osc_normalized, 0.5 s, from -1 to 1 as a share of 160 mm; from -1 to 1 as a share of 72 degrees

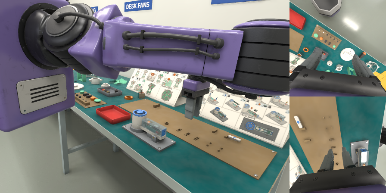R 411 -415 100, 0 1 -100, -93 36 1, 28. L 510 280 330, 0 0 -100, 0 100 0, 94. Base. Camera -196 -498 342, 87 38 -31, 42 -90 6

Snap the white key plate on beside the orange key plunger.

[0.309, -0.599, -0.179, 0.000, 0.000, 0.013, 0.40, 0.000, 0.000, 0.000, 0.000, 0.000, 0.000, -1.00, 0.000, 0.000, 0.000]
